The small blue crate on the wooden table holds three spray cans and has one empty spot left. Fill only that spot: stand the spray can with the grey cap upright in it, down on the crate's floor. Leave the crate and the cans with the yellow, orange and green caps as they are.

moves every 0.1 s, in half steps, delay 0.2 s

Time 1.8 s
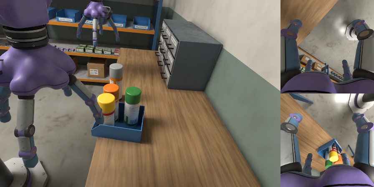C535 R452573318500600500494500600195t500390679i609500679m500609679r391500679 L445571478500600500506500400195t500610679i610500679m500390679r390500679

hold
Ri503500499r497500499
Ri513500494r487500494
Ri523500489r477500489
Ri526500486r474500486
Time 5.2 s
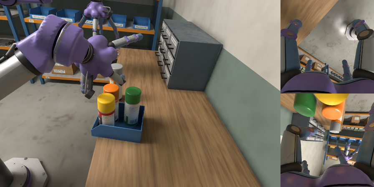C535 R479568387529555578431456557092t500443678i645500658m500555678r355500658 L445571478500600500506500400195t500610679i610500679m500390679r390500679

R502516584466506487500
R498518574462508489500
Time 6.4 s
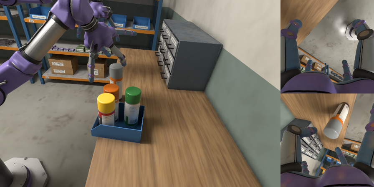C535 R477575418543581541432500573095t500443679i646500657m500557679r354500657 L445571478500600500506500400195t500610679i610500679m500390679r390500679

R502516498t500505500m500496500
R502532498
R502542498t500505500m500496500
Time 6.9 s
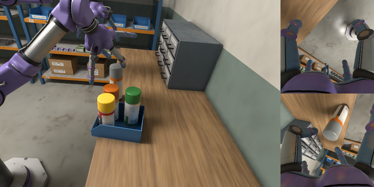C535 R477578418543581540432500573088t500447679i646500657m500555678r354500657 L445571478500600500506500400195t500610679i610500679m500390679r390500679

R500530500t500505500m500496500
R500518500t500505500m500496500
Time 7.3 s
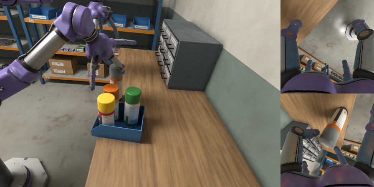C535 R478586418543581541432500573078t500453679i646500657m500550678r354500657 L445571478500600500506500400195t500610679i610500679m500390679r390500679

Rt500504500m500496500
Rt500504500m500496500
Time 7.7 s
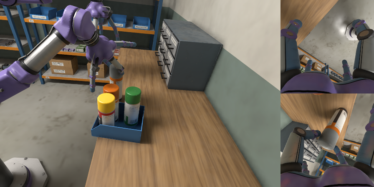C535 R478588417543581540432500573069t500457679i646500657m500546678r354500657 L445571478500600500506500400195t500610679i610500679m500390679r390500679

Rm500496500
Rt500505498i499500501m500495498r501500501
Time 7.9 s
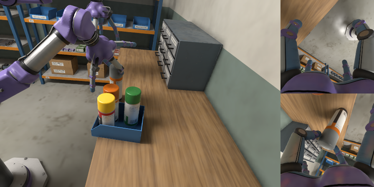C535 R478587417543581540432500573064t500460679i646500657m500543678r354500657 L445571478500600500506500400195t500610679i610500679m500390679r390500679

Rt500514495i494500505m500485494r506500505
Rt500521492i492500506m500475489r508500506
R498492500t500521491i492500506m500473487r508500506
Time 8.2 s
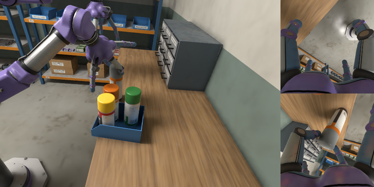C535 R478587417543581541432500573063t500459679i646500658m500541679r354500658 L445571478500600500506500400195t500610679i610500679m500390679r390500679

R498476500i492500506m500472487r508500506
R500456500t500519492i492500506r508500506
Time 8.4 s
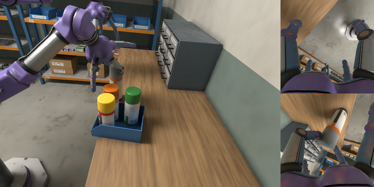C535 R478588417543581540432500573059t500461678i641500662m500541678r359500661 L445571478500600500506500400195t500610679i610500679m500390679r390500679

R500440498i492500505m498472487r508500505
R502424496i492500505r508500505
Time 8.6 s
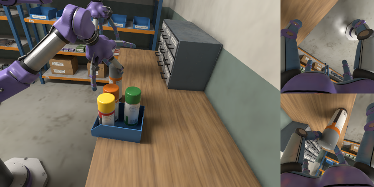C535 R477586418543581541432500573059t500462678i637500665m501541678r363500665 L445571478500600500506500400195t500610679i610500679m500390679r390500679

R502410494i492500505r508500505
R504400490i492500505r508500505
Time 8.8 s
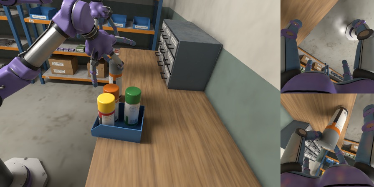C535 R477580417543581541432500573059t500462678i631500668m501541678r369500668 L445571478500600500506500400195t500610679i610500679m500390679r390500679

R506394484i491500504r509500504
R509394476i492500504r508500504
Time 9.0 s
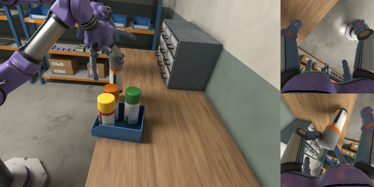C535 R478571417543581541432500573059t500462678i627500671m500541678r373500671 L445571478500600500506500400195t500610679i610500679m500390679r390500679

R513396464
R517404448
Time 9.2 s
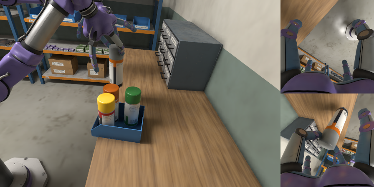C535 R478563416543581541432500573059t500462678i623500674m500541678r377500674 L445571478500600500506500400195t500610679i610500679m500390679r390500679

R524418431
R530438415
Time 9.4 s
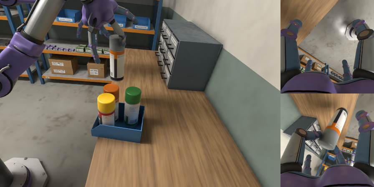C535 R479552413543581541432500573059t500462678i618500676m500541678r382500676 L445571478500600500506500400195t500610679i610500679m500390679r390500679

R532460405
R533478397
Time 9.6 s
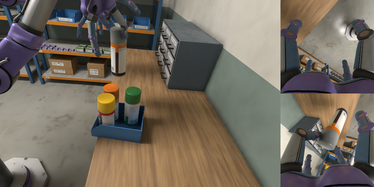C535 R481542407543581540432500573059t500462678i616500677m500541678r384500677 L445571478500600500506500400195t500610679i610500679m500390679r390500679

R535490395
R534498399
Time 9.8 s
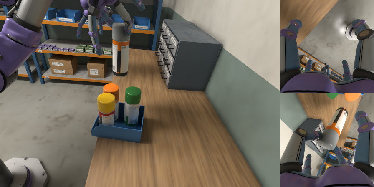C535 R485536395543581540432500573059t500462678i616500677m500541678r384500677 L445571478500600500506500400195t500610679i610500679m500390679r390500679

R530502407
R526504417
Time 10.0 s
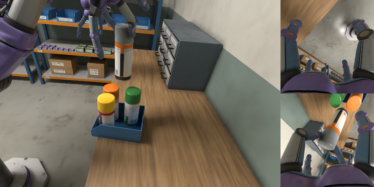C535 R489535384543581540432500573059t500462678i616500677m500541678r384500677 L445571478500600500506500400195t500610679i610500679m500390679r390500679

R524504427
R519504444
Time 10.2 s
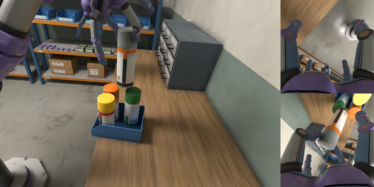C535 R492535374543581541431500573059t500462678i616500677m500541678r384500677 L445571478500600500506500400195t500610679i610500679m500390679r390500679

R515502456
R509500470
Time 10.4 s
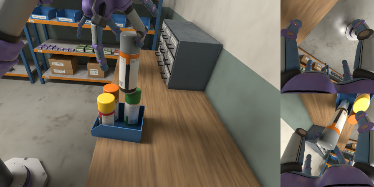C535 R495536366543581541431500573059t500462678i616500677m500541678r384500677 L445571478500600500506500400195t500610679i610500679m500390679r390500679

R506498482
R502500492
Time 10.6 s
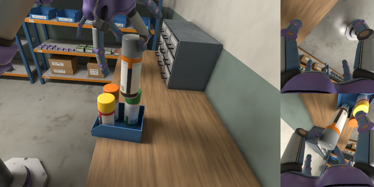C535 R497537361543581541431500573059t500462678i616500677m500541678r384500677 L445571478500600500506500400195t500610679i610500679m500390679r390500679

hold
hold
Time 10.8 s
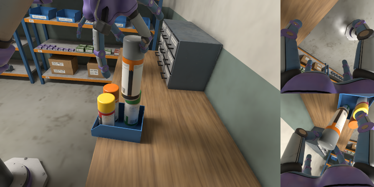C535 R497537359543581541431500573059t500462678i616500677m500541678r384500677 L445571478500600500506500400195t500610679i610500679m500390679r390500679

hold
R500504498
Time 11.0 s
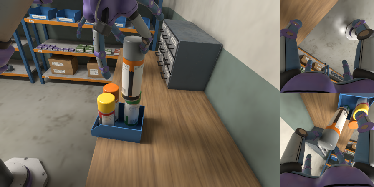C535 R497537359543581541432500573059t500462678i616500677m500541678r384500677 L445571478500600500506500400195t500610679i610500679m500390679r390500679

R502514496
R502524496
R500534498
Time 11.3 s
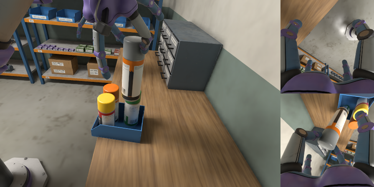C535 R497537359543581541432500573059t500462678i616500677m500541678r384500677 L445571478500600500506500400195t500610679i610500679m500390679r390500679

R500546500
R500558500
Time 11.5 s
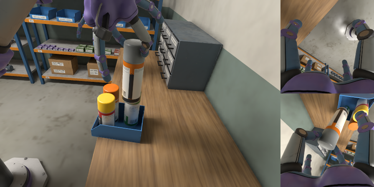C535 R498540358543581540432500573059t500462678i616500677m500541678r384500677 L445571478500600500506500400195t500610679i610500679m500390679r390500679

R500568502
R498576504
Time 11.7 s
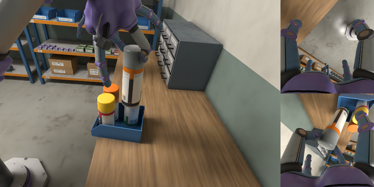C535 R498545358543581540432500573059t500462678i616500677m500541678r384500677 L445571478500600500506500400195t500610679i610500679m500390679r390500679

R498582504
R500582502
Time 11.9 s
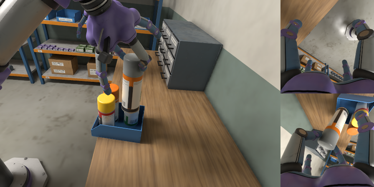C535 R498550358543581540432500573059t500462678i616500677m500541678r384500677 L445571478500600500506500400195t500610679i610500679m500390679r390500679

R500580498
R498578498
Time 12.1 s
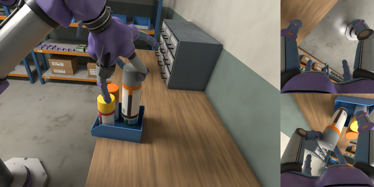C535 R498561359543581540432500573059t500462678i616500677m500541678r384500677 L445571478500600500506500400195t500610679i610500679m500390679r390500679

R498570498
R498558498
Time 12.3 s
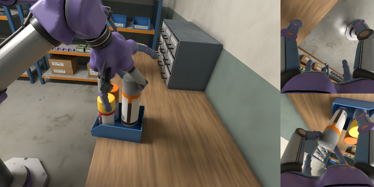C535 R498568359543581540432500573059t500462678i616500677m500541678r384500677 L445571478500600500506500400195t500610679i610500679m500390679r390500679

R498546498
R500534498
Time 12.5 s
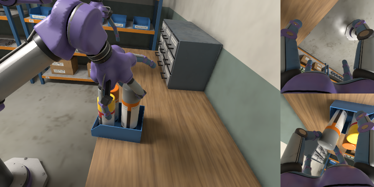C535 R498576359543581540432500573059t500462678i616500677m500541678r384500677 L445571478500600500506500400195t500610679i610500679m500390679r390500679

R500522500
R500512500
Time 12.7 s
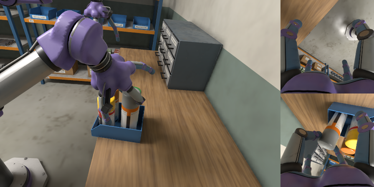C535 R498583359543581540432500573059t500462678i616500677m500541678r384500677 L445571478500600500506500400195t500610679i610500679m500390679r390500679

hold
hold
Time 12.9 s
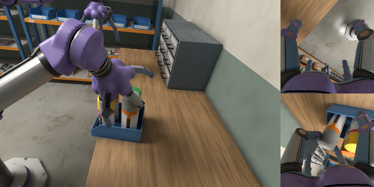C535 R498586359543581541432500573059t500462678i616500677m500541678r384500677 L445571478500600500506500400195t500610679i610500679m500390679r390500679

hold
R500500500t500514494m499478491
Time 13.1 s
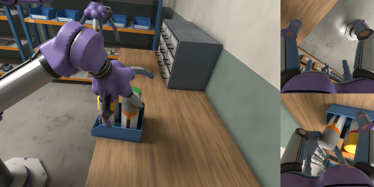C535 R498587359543581541432500573059t500462678i616500677m500541678r384500677 L445571478500600500506500400195t500610679i610500679m500390679r390500679

Rt500505498m500492497
Rt500499500m500501500
Rt500497500m500503500
Rt500495500m500504500
Rt500489500i514500492m500509500r485500492
Rt500491500i520500489m500507500r480500489
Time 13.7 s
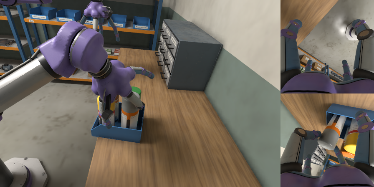C535 R498587359543581541432500573065t500459678i616500677m500543678r384500677 L445571478500600500506500400195t500610679i610500679m500390679r390500679

Rt500495500i520500488m500504500r478500486
R498498500i515500489r485500489
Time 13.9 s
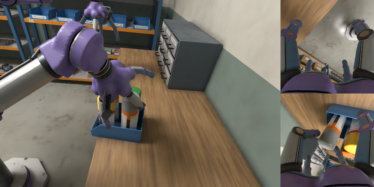C535 R498587359543581541432500573072t500455678i619500675m500546678r381500675 L445571478500600500506500400195t500610679i610500679m500390679r390500679

R498488500i510500492r490500492
R500472500i507500494r494500495
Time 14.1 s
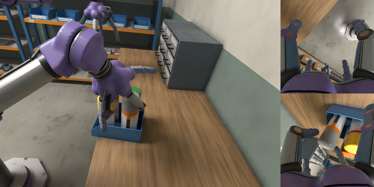C535 R498587359543581541432500573081t500450678i636500666m500550678r363500665 L445571478500600500506500400195t500610679i610500679m500390679r390500679

R500452500i504500496
R498436500r498500498
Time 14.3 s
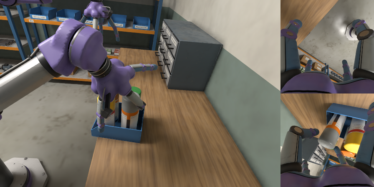C535 R498585359543581541432500573081t500450678i643500660m500550678r357500660 L445571478500600500506500400195t500610679i610500679m500390679r390500679

R494422498i502500499
R488414498
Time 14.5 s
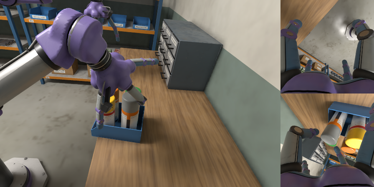C535 R498579359543581541432500573081t500450678i644500658m500550678r355500659 L445571478500600500506500400195t500610679i610500679m500390679r390500679

R480418496
R474430495
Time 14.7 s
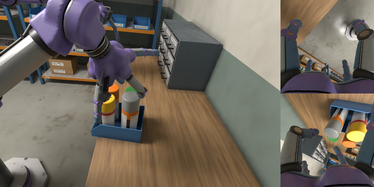C535 R497571358543581541432500573081t500450678i646500657m500550678r354500658 L445571478500600500506500400195t500610679i610500679m500390679r390500679

R474448497
R478466497
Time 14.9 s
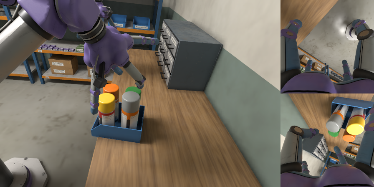C535 R494562358543581540432500573081t500450678i646500657m500550678r354500657 L445571478500600500506500400195t500610679i610500679m500390679r390500679

R486484498
hold
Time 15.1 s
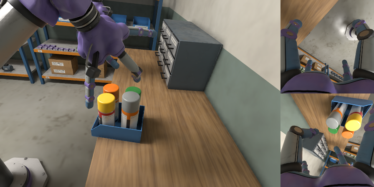C535 R492557358543581540432500573081t500450678i646500657m500550678r354500657 L445571478500600500506500400195t500610679i610500679m500390679r390500679

hold
hold
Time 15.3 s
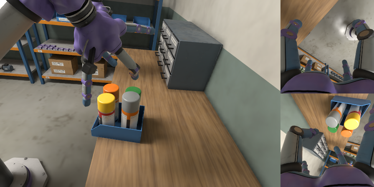C535 R490556357543581540432500573081t500450678i646500657m500550678r354500657 L445571478500600500506500400195t500610679i610500679m500390679r390500679

hold
hold
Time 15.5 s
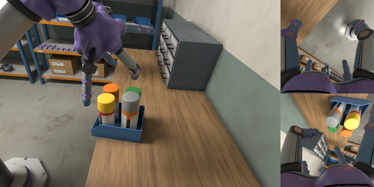C535 R490556357543581540432500573081t500450678i646500657m500550678r354500657 L445571478500600500506500400195t500610679i610500679m500390679r390500679

hold
hold
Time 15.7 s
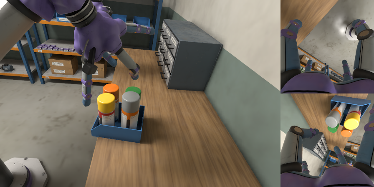C535 R490556357543581540432500573081t500450678i646500657m500550678r354500657 L445571478500600500506500400195t500610679i610500679m500390679r390500679

hold
hold
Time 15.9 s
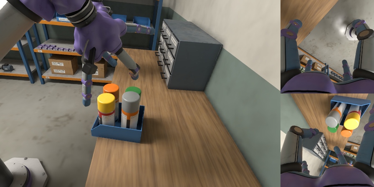C535 R490556357543581541432500573081t500450678i646500657m500550678r354500657 L445571478500600500506500400195t500610679i610500679m500390679r390500679

hold
hold
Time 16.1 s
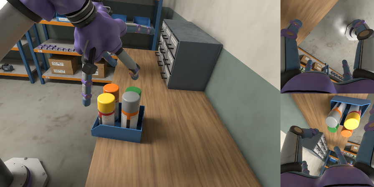C535 R490556357543581541432500573081t500450678i646500657m500550678r354500657 L445571478500600500506500400195t500610679i610500679m500390679r390500679

done
